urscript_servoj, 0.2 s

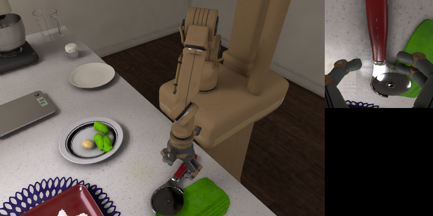R joints -37 43 97 -12 47 -82, 330 205 33, 0 0 -100, -29 96 0, 46, tips 0 -30 108, 10 30 109, -10 30 109. Torso joints 523. Camera 633 530 654, -45 -60 -66, -80 60 0
servoj([-0.6439, 0.7429, 1.6920, -0.2126, 0.8171, -1.4397])
rq_move(145)
set_thumb([0.000, -0.030, 0.108])
set_index([0.010, 0.030, 0.109])
set_middle([-0.010, 0.030, 0.109])
set_torso([0.523])

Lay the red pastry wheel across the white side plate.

servoj([-0.6405, 0.7814, 1.6930, -0.1993, 0.7708, -1.4303])
rq_move(159)
set_thumb([0.000, -0.027, 0.108])
set_index([0.010, 0.028, 0.109])
set_middle([-0.010, 0.028, 0.109])
